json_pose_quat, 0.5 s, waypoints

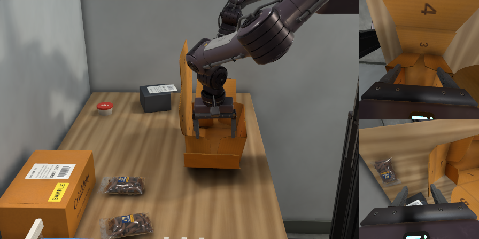R 358 -418 948, 26 20 -95, 4 98 21, 60. L 372 43 896, -6 -21 -98, 100 -6 -5, 97. Base. Camera 408 1242 1501, 5 -90 -42, -100 -5 -2
{"right": {"position": [0.358, -0.418, 0.948], "rotation": [0.129, 0.033, 0.986, 0.104], "gripper": 0.060}, "left": {"position": [0.372, 0.043, 0.896], "rotation": [0.054, 0.721, 0.684, -0.095], "gripper": 0.097}, "base": [0.000, 0.000, 0.000]}

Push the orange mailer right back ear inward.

{"right": {"position": [0.358, -0.440, 0.897], "rotation": [0.132, 0.035, 0.986, 0.099]}, "left": {"position": [0.370, 0.045, 0.889], "rotation": [0.047, 0.720, 0.686, -0.096]}}
